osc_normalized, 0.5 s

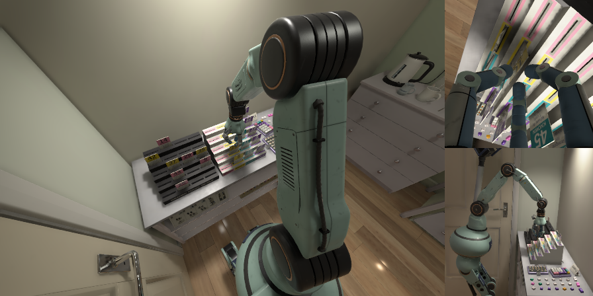R 437 -113 957, -4 1 -100, 100 1 -4, 19, tips 0 -18 147, 15 9 146, -15 9 146. Base. Head -29 52. Camera 38 173 1525, 54 -30 -79, -48 -88 0

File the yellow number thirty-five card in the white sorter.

[0.152, 0.521, 0.156, -0.009, -0.035, -0.007, 0.73, 0.000, 0.000, 0.000, 0.000, 0.000, 0.000, 0.000, 0.000, 0.000, 0.000, 0.000, 0.000, 0.000, 0.000]
